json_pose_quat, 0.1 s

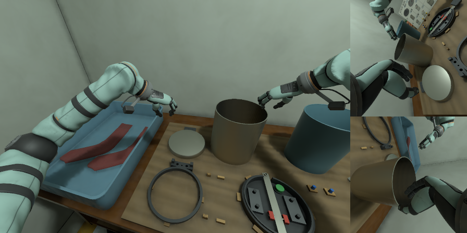R 686 -183 1068, 50 -1 -87, 2 100 0, 26, tips 13 20 105, 18 59 105, 3 59 105. L 587 185 1052, 32 6 -95, -39 92 -7, 26, tips 13 -20 104, 17 -58 105, 4 -59 105. Base. Camera 183 26 1333, 79 24 -56, 26 -96 -5
{"right": {"position": [0.686, -0.183, 1.068], "rotation": [0.258, 0.007, 0.966, -0.004], "gripper": 0.026, "thumb": [0.013, 0.020, 0.105], "index": [0.018, 0.059, 0.105], "middle": [0.003, 0.059, 0.105]}, "left": {"position": [0.587, 0.185, 1.052], "rotation": [0.163, -0.201, 0.966, -0.001], "gripper": 0.026, "thumb": [0.013, -0.020, 0.104], "index": [0.017, -0.058, 0.105], "middle": [0.004, -0.059, 0.105]}, "base": [0.000, 0.000, 0.000]}

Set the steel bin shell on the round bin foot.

{"right": {"position": [0.687, -0.184, 1.068], "rotation": [0.257, 0.007, 0.966, -0.004], "middle": [0.003, 0.058, 0.105]}, "left": {"position": [0.632, 0.165, 1.067], "rotation": [0.188, -0.152, 0.970, 0.001], "middle": [0.004, -0.058, 0.105]}, "base": [0.000, 0.000, 0.001]}
